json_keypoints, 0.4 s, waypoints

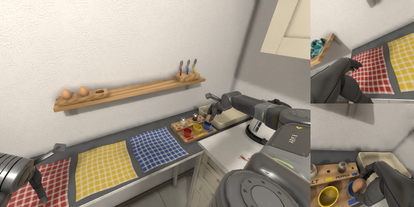R 260 -819 102, 19 10 -98, 45 -89 0, 35, tips 15 20 125, 23 70 126, 6 71 126, -10 42 58, -21 41 53. L 512 -17 136, 0 0 -100, -100 0 0, 96, tips 15 12 123, 21 -106 124, 4 -106 125, -13 -107 122, -28 -104 102. Base. Head -49 30. Camera 50 -73 602, 57 -65 -50, -75 -66 0
{"right": {"points": [237.2, -830.7, 219.0, 247.2, -794.8, 101.7, 272.0, -843.7, 101.7], "thumb": [14.5, 20.4, 124.6], "index": [23.5, 69.7, 125.7], "middle": [6.4, 70.8, 125.8], "ring": [-9.8, 42.2, 57.7], "little": [-21.2, 41.2, 52.5]}, "left": {"points": [511.8, -16.9, 255.5, 453.7, -16.7, 135.6, 569.7, -16.5, 135.5], "thumb": [15.0, 12.0, 123.1], "index": [21.1, -105.6, 124.2], "middle": [4.0, -106.2, 125.3], "ring": [-12.6, -106.9, 121.5], "little": [-28.1, -104.4, 102.2]}, "base": [0.0, 0.0, 0.000], "head": [-0.851, 0.519]}

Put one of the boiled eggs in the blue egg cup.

{"right": {"points": [238.2, -830.3, 213.9, 251.4, -801.2, 96.6, 269.5, -836.8, 96.5], "thumb": [14.9, 27.6, 123.5], "index": [23.2, 67.4, 125.1], "middle": [6.4, 66.6, 124.6], "ring": [-9.9, 42.4, 58.3], "little": [-21.2, 40.8, 53.0]}, "left": {"points": [511.7, -16.8, 255.7, 453.6, -16.8, 135.8, 569.6, -16.6, 135.6]}}
